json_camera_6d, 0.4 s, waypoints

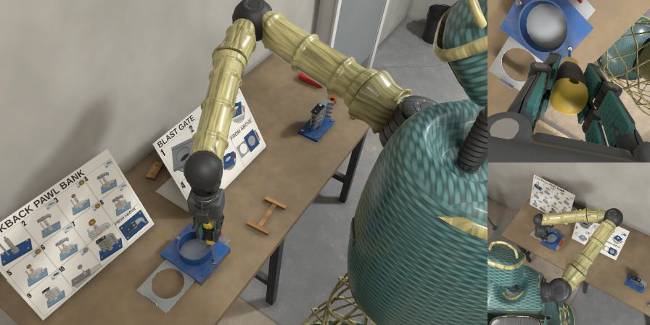R -91 175 1108, -1 68 73, 98 15 -13, 31. Base. Camera 2028, 0 -68 -74
{"arm": {"position": [-0.091, 0.175, 1.108], "rotation": [0.193, -0.718, 0.668, 0.981, 0.145, -0.128], "gripper": 0.031}, "base": [0.000, 0.000, 0.000]}

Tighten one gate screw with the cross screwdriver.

{"arm": {"position": [-0.089, 0.176, 1.107], "rotation": [-0.586, -0.595, 0.551, 0.810, -0.429, 0.399], "gripper": 0.010}, "base": [0.000, 0.000, 0.000]}
